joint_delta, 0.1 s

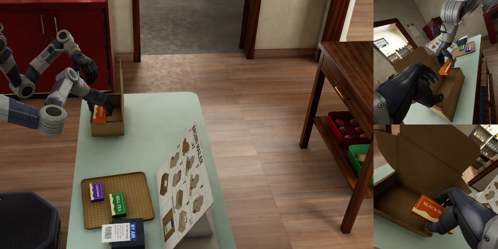R joints 5 75 -91 85 36 -76 91, 517 91 865, 3 15 -99, 100 -2 3, 51, tips 15 12 124, 21 78 125, 4 78 125, -13 78 121, -27 90 109. L joints 51 26 -16 97 75 -103 -53, 447 260 913, 18 -42 -89, -58 69 -44, 36, tips 15 -21 125, 21 -72 125, 4 -72 125, -13 -72 121, -28 -75 109. Torso joints 530. Base. Camera 643 -1589 2054, 12 79 -60, 99 -13 4

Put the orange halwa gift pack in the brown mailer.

R380502523373501516501485t500515498i500492499m500495499r500497500l500500500 L500499500499500500498501t500501500i500500500m500500500r500500500l500500500 T501 B500500500
